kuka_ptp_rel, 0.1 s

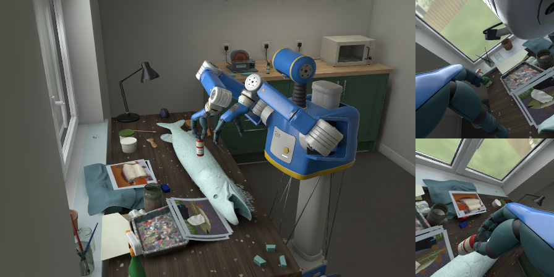R joints 117 49 -86 103 99 -115 141, 502 -102 383, 0 0 -100, 34 -94 0, 17, tips 15 30 124, 22 62 125, 4 62 125. L joints 102 68 -55 118 89 -98 73, 482 114 457, 0 0 -100, -100 0 0, 96, tips 15 12 123, 21 -106 124, 4 -106 125. Torso joints 570. Base. Camera 1191 1283 1072, -42 -81 -41, -89 47 0

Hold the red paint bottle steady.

R: PTP_REL {A1 -0.03, A2 0.06, A3 -0.01, A4 0.03, A5 -0.03, A6 0.02, A7 -0.04}
R: GRIP(2.0)
L: PTP_REL {A1 0.03, A2 -0.09, A3 -0.04, A4 -0.05, A5 -0.03, A6 -0.02, A7 0.02}
SET_base({forward 8.0, left 10.8, turn_left 0.62})
